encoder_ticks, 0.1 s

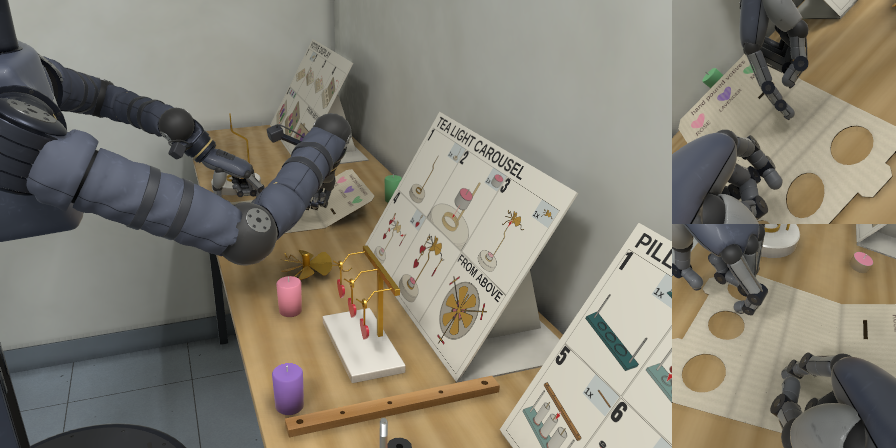R joints 57 9 -51 72 71 -89 -17, 529 27 812, -33 -11 -94, 29 93 -21, 0, tips 33 78 95, 29 110 121, 5 40 64, -10 38 59, -22 37 55. L joints 49 62 -71 133 31 -60 54, 446 167 802, 9 -4 -99, -92 38 -10, 26, tips 16 -19 108, 16 -77 114, 6 -43 73, -10 -40 65, -21 -39 59. Torso joints 606. Base. Camera 155 -1129 1355, 34 85 -42, 93 -38 -2
2700,2145,1469,2863,2851,1040,1849,0,33,78,95,29,110,121,5,40,64,-10,38,59,-22,37,55,2603,2756,1240,3558,2401,1362,2665,26,16,-19,108,16,-77,114,6,-43,73,-10,-40,65,-21,-39,59,606,0,0,2048

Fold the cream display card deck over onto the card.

2685,2143,1456,2918,2829,1046,1894,0,33,78,94,28,110,121,5,41,64,-10,38,59,-22,37,55,2605,2755,1240,3555,2404,1362,2663,25,16,-18,109,16,-76,109,6,-43,73,-10,-40,65,-21,-39,59,606,0,0,2048
